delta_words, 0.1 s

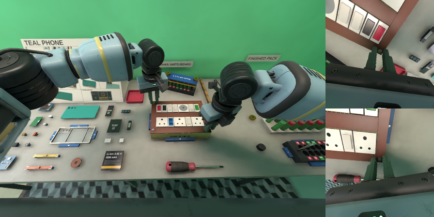R 175 378 225, 0 100 0, 94 0 33, 16. L -39 377 364, 0 100 0, -95 0 -30, 15. Base. Head 0 50. Camera 448, 0 77 64, 100 0 0

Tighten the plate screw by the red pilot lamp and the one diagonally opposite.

R right 0 ccw 28 L right 0 ccw 28 B500500500 E500500
